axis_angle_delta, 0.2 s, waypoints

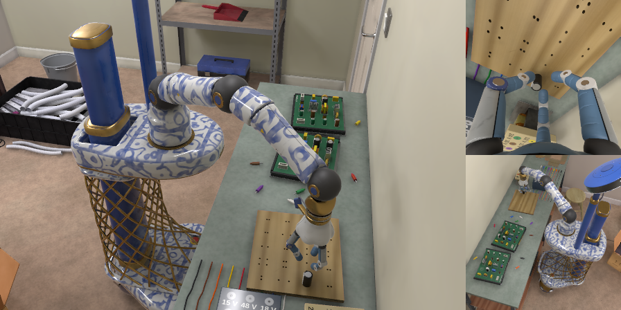R 561 -373 79, -1 0 -100, 100 7 -1, 32, tips 0 -24 146, 20 12 146, -21 12 146. Base. Camera 516 -1092 940, -17 78 -61, 98 22 0

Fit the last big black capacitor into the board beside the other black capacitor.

position: 0.0 0.1 0.0; rotation: -0.97 0.25 0.05 0.1; gripper: 3.2; index: 0.0 0.0 0.0; middle: 0.0 0.0 0.0
base: 0.0 -2.6 -0.1
